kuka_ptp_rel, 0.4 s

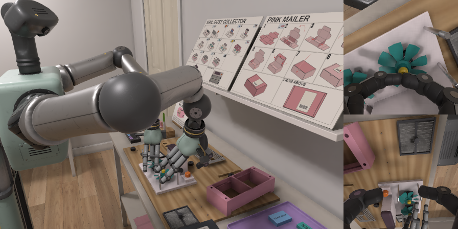R joints 126 61 -121 118 -71 23 -32, 465 -268 175, 1 25 -97, -100 1 0, 46, tips 0 -32 129, 23 100 132, 0 31 131, -23 100 131. L joints 105 16 -111 110 -69 7 63, 449 35 69, 1 0 -100, 51 86 1, 0, tips 0 9 128, 23 -88 140, 0 -4 130, -23 -92 138. Torso joints 662. Base. Camera 145 -936 614, 35 88 -32, 92 -39 -4

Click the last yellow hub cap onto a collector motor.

R: PTP_REL {A1 -0.10, A2 -0.18, A3 -0.03, A4 -0.27, A5 0.05, A6 0.07, A7 -0.09}
R: GRIP(45.7)
L: PTP_REL {A1 -1.14, A2 -0.32, A3 -0.67, A4 -0.82, A5 0.55, A6 -0.99, A7 -0.53}
L: GRIP(0.3)
L: SET_index({index_x 0.0, index_y 7.7, index_z 3.6})
L: SET_ring({ring_x 0.0, ring_y 6.7, ring_z 3.9})
